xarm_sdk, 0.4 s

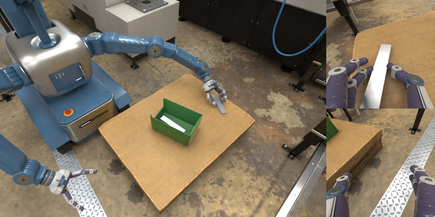R 617 -212 212, 55 50 -66, 57 -81 -13, 126, tips 0 -75 146, 12 74 147, -12 74 147. L 681 644 169, 80 -10 -59, -27 -94 -20, 34, tips 0 22 147, 12 -36 147, -12 -23 151. Camera 1011 -132 1047, -46 43 -77, 68 74 0
right.set_servo_cartesian([617.2, -212.2, 211.8, -168.9, -47.4, 27.3])
right.set_gripper_position(850)
right.move_thumb(0.0, -74.9, 145.6)
right.move_index(11.5, 73.6, 146.7)
right.move_middle(-11.5, 73.6, 146.7)
left.set_servo_cartesian([681.5, 643.6, 169.4, -161.6, -51.4, -30.6])
left.set_gripper_position(232)
left.move_thumb(0.0, 22.2, 147.4)
left.move_index(11.5, -35.7, 146.7)
left.move_middle(-11.5, -22.9, 150.5)

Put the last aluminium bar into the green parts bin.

right.set_servo_cartesian([617.2, -212.2, 211.8, -168.8, -47.4, 27.3])
left.set_servo_cartesian([694.9, 624.0, 203.1, -161.4, -53.5, -30.0])
left.set_gripper_position(131)
left.move_thumb(0.0, 14.7, 145.5)
left.move_index(11.5, -36.1, 146.8)
left.move_middle(-11.5, -7.6, 146.6)
